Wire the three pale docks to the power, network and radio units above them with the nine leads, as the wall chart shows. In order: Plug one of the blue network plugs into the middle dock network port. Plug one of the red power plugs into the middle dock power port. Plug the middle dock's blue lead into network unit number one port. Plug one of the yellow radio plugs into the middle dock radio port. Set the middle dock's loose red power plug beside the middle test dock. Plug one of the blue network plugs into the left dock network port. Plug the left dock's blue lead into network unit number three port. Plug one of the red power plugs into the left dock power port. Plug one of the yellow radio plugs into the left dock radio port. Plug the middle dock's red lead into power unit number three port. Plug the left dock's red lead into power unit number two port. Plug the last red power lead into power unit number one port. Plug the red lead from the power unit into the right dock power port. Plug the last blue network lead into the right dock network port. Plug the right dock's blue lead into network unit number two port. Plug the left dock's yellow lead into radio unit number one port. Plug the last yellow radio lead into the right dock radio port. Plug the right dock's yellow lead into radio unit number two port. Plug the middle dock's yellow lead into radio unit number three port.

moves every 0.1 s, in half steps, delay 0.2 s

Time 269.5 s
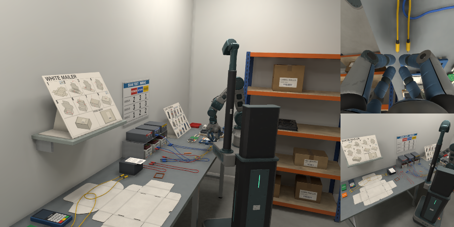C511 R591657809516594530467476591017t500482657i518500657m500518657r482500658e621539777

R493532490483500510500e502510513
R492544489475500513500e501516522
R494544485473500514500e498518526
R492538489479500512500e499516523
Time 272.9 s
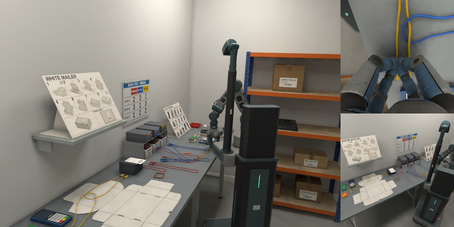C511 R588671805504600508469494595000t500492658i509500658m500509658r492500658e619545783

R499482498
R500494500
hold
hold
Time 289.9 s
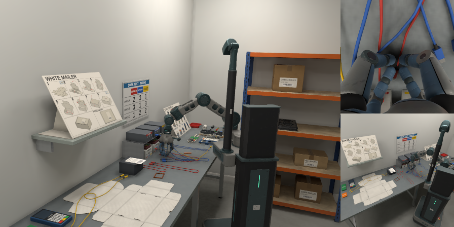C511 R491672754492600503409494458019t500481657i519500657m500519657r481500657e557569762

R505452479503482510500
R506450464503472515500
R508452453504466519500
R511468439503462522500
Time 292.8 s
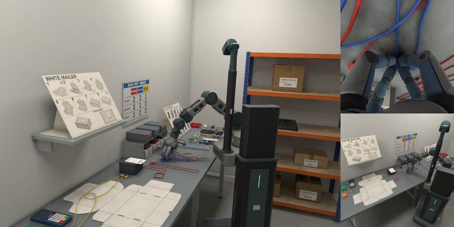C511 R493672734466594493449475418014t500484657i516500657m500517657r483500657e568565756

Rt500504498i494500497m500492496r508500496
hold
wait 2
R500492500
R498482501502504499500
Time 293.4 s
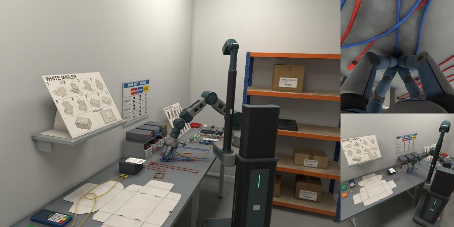C511 R493672734466594493449475418010t500487657i513500656m500515657r485500658e568565756

R492474503500512500500i495500498m500492496
R488472504500518500500t500503498i495500497m500491495r510500495
R482474505500526500500i494500497m500489494r511500494
R479476505501530502500t500504498i493500496m500488494r512500493
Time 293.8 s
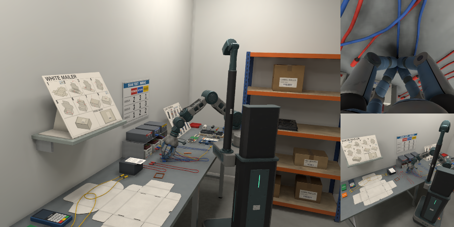C511 R492669734466594494446475420008t500489656i511500655m500515657r485500658e568564756

R477480509501532502500t500504498i492500496m500487493r513500493
R474482511501534502500t500505497i491500495m500486492r514500492
R469486512501534502500t500506497i491500495m500485492r516500492
R470490509501532502500i490500494m500484491r517500491
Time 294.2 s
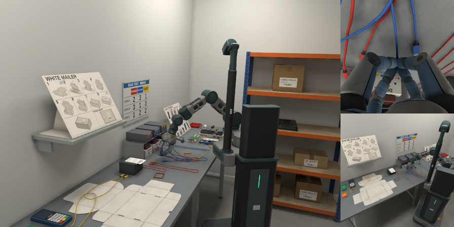C511 R488664736465594502430475433007t500489655i510500655m500515657r485500657e567563754

R469498512500528500500t500507496i489500493m500483490r518500489
R468506513500524500500i488500493m500481490r519500489
R471516511501514502500t500508495i487500492m500480488r520500488
R479520508t500509495i486500491m500479488r521500487
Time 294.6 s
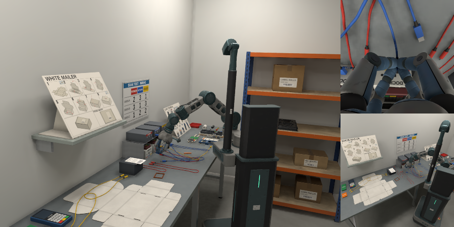C511 R481662738466594510417475451007t500490655i509500654m500515657r485500658e563565751

R489512505i485500491m500478487r523500487
R497504502t500510494i484500490m500477486r524500485
R500500500t500511494i483500489m500476485r525500484
Rt500511493i482500488m500475484r526500483
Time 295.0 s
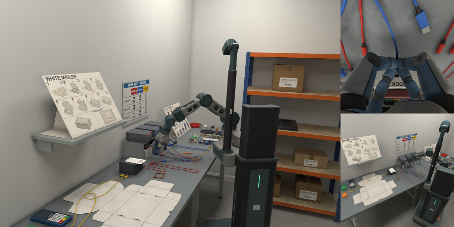C511 R477665740467593512414475456006t500490655i509500654m500515657r485500658e558568750

R500500500t500512493i481500488m500474484r527500483
R492500503500502500500i481500487m500474483
R485500506r527500482
R481500508
R483500507
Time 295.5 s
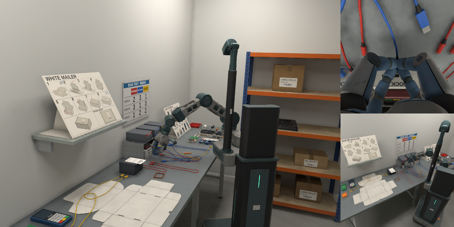C511 R476665741466593513414475456006t500491654i509500654m500515657r485500658e557569750

R486500505498502501500
R490500503
R491498504
R491498504
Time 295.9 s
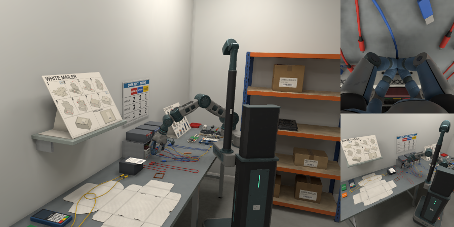C511 R472665742467593512413475457006t500491654i509500654m500515657r485500658e555570750

hold
Rt500515490i476500483m500468478r532500477
R497498500501500502500t500519487i472500478m500464473r537500472
Ri471500476m500463471r538500470
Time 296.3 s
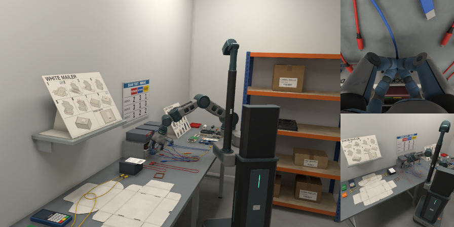C511 R471665743467594512413475458006t500491654i508500654m500515657r485500658e554571750

Rt500520486i470500475m500462470r539500469
R496498501i469500475m500461469r540500468
R494498502t500521485i468500474m500460468r540500467
R492498503i468500473m500459467r541500466
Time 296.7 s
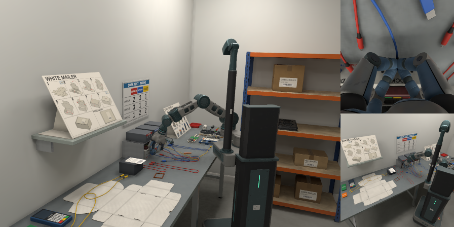C511 R471665743467593513413475457005t500491654i508500654m500515657r485500658e554571750

R491498504t500522485i467500472m500459466r542500465
R488498504t500522484i466500471m500458465r543500464
R485498506t500523483i465500469m500457463r543500462
R480498507501500504500m500456462r544500461
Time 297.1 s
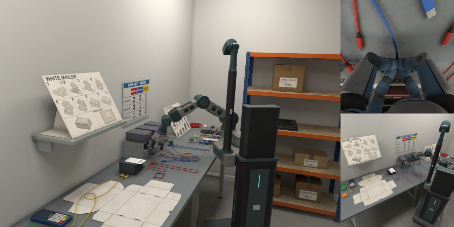C511 R471665743467594513413475457005t500491654i508500654m500515657r485500658e553571750

R479498508t500524482i464500467m500456461r545500460
R474498508i463500466m500455460r545500459
Rt500525481i463500465m500454459r546500458
Rt500526480i462500464m500454458r547500457
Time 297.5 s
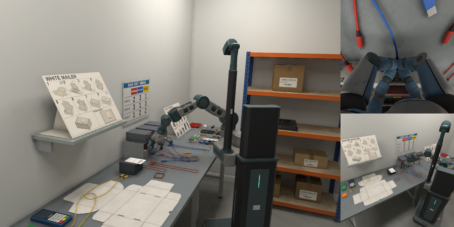C511 R470665743468594513413476457005t500492654i508500654m500515657r485500658e552572750

R474500508i461500463m500453456r547500455
Rt500527479i461500462m500453455r548500454
R476500507t500527478i460500461m500452454r548500453
R483500504t500528478i460500460m500452453r549500452
R492500503i459500459
R500500500m500451452
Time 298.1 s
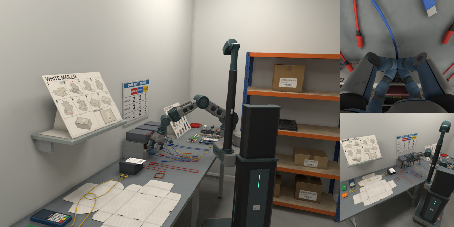C511 R470665743468594513413476457005t500492653i508500654m500515657r485500658e552572750

R506498498e517502503
R506498498e514502502
R506498498
hold
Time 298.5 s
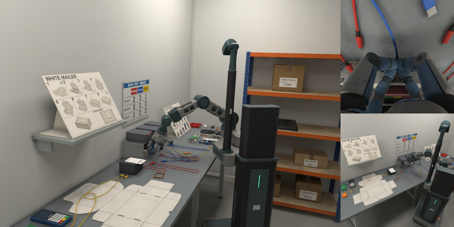C511 R470665743466593513413474457005t500492653i508500653m500515657r485500658e554572750

hold
R502496499
R500496500
R498496501
R496494501
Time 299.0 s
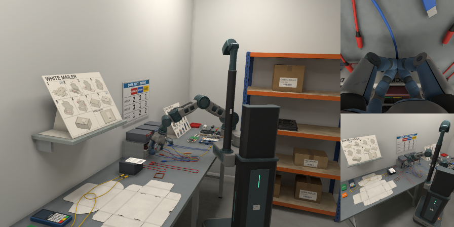C511 R470665743466593513413474457005t500492653i508500653m500515657r485500658e554572750

R492494503
R488494504
R483494504
R480494507
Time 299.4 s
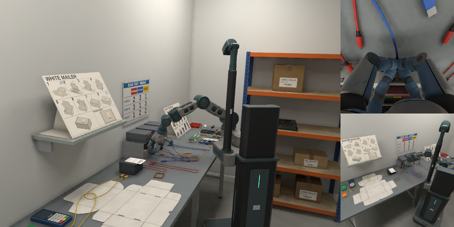C511 R470665743467594513413475457005t500492653i508500654m500515657r485500658e554572750

R474496508
R473496510
R471496511
hold
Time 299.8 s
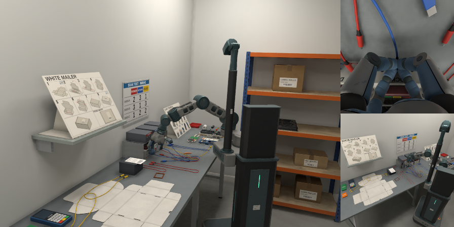C511 R470665743469594513413477457005t500492653i508500654m500515657r485500658e552573750

R473496510
hold
R474496508
R482498505
R490498503
R500500500
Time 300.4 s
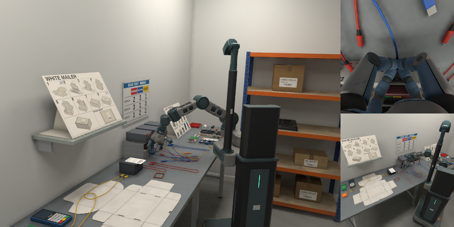C511 R470665743469594513413477457005t500492653i508500654m500515657r485500658e552573750

R506500498
R506500498
R506498498
hold
